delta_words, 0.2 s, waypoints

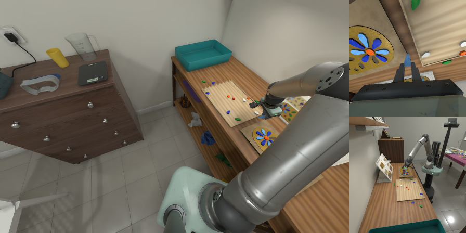R 536 563 393, 38 93 4, -9 0 100, 18. Base. Camera 640, 0 82 57, 100 0 0

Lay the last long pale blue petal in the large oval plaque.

R right 19 down 4 near 53 cw 1 close 4 B500500500
